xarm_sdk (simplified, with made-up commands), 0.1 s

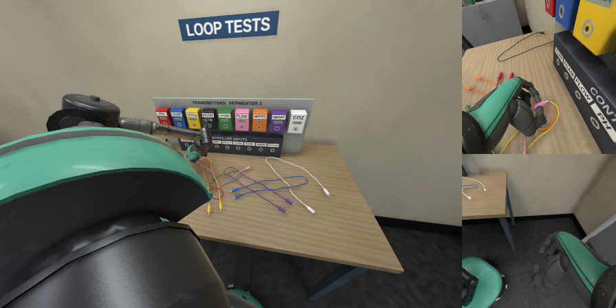R 343 -434 178, -23 39 -89, 97 17 -17, 12, tips 17 28 106, 18 66 108, 6 43 74, -10 40 66, -21 39 60. L 319 658 50, 39 21 -89, 70 -70 14, 1, tips 18 -35 106, 20 -56 108, 6 -45 62, -10 -43 55, -22 -42 51. Base. Head 52 37. Camera 87 68 559, 45 63 -64, 78 -62 -6
right.set_servo_cartesian([343.1, -433.6, 177.6, -169.2, -24.4, 95.7])
right.set_gripper_position(105)
right.move_thumb(17.5, 27.9, 106.3)
right.move_index(17.6, 66.1, 107.5)
right.move_middle(6.2, 43.5, 74.2)
right.move_ring(-9.7, 40.2, 66.2)
right.move_little(-21.2, 39.2, 59.9)
left.set_servo_cartesian([318.5, 657.8, 50.1, 171.1, -25.1, 48.5])
left.set_gripper_position(7)
left.move_thumb(17.9, -34.9, 106.1)
left.move_index(20.1, -56.2, 108.2)
left.move_middle(6.4, -45.3, 62.4)
left.move_ring(-10.0, -43.1, 55.3)
left.move_little(-21.9, -41.8, 50.5)
base.move(0.0, 0.0, 0.0)
head.move(51.6, 36.9)

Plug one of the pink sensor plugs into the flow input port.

right.set_servo_cartesian([343.0, -433.8, 177.6, -169.2, -24.5, 95.7])
right.set_gripper_position(107)
right.move_thumb(17.4, 28.3, 106.0)
right.move_index(17.5, 66.2, 107.6)
right.move_middle(6.1, 43.4, 74.2)
right.move_ring(-9.7, 40.2, 66.3)
right.move_little(-20.4, 38.7, 59.7)
left.set_servo_cartesian([329.6, 666.9, 46.9, 171.1, -25.1, 48.5])
left.set_gripper_position(0)
left.move_thumb(19.5, -43.3, 102.2)
left.move_index(20.6, -48.6, 103.9)
left.move_middle(6.4, -44.5, 62.9)
left.move_ring(-10.5, -43.0, 55.6)
left.move_little(-21.4, -41.8, 50.6)
base.move(0.0, 0.1, 0.0)
